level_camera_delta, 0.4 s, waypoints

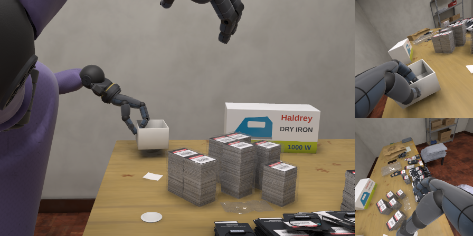R 28 -35 536, -2 65 76, 85 41 -32, 83, tips 17 -11 104, 26 92 107, 7 92 107. L -110 253 1009, 22 94 -26, -96 16 -23, 0, tips 17 -31 105, 26 -44 106, 7 -44 106. Camera 326, 0 21 98, 100 -1 0

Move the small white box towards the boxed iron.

R499499501500500500500 L502500498500502500500t501487496i500508495m500504497
